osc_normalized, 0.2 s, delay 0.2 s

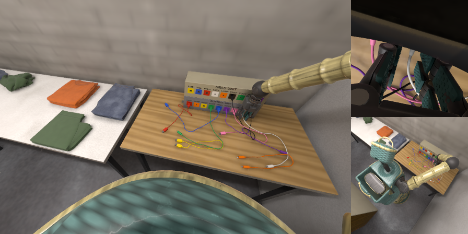R 800 -249 61, 6 0 -100, 7 -100 0, 28. Base. Camera 125 23 702, 62 19 -76, 30 -96 0

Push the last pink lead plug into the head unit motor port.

[-0.010, -0.001, 0.099, 0.000, 0.000, 0.000, 0.50, 0.000, 0.000, 0.000]
